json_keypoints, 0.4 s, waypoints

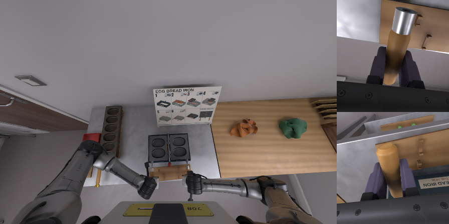R 82 -130 91, -1 0 -100, -6 100 0, 24. L 69 104 90, 0 0 -100, 5 -100 0, 24. Base. Head 0 69. Camera 216 0 916, 36 0 -93, 0 -100 0
{"right": {"points": [83.4, -130.5, 210.6, 83.5, -152.4, 90.6, 81.1, -108.6, 90.6]}, "left": {"points": [69.2, 103.6, 210.4, 70.3, 82.0, 90.3, 68.0, 125.8, 90.4]}, "base": [0.0, 0.0, 0.000], "head": [-0.001, 1.199]}

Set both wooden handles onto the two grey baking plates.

{"right": {"points": [89.9, -129.6, 210.4, 89.4, -139.6, 90.4, 88.3, -119.6, 90.4]}, "left": {"points": [76.5, 103.5, 211.2, 77.0, 93.7, 91.1, 76.0, 113.8, 91.2]}, "base": [0.1, -0.1, 0.000]}
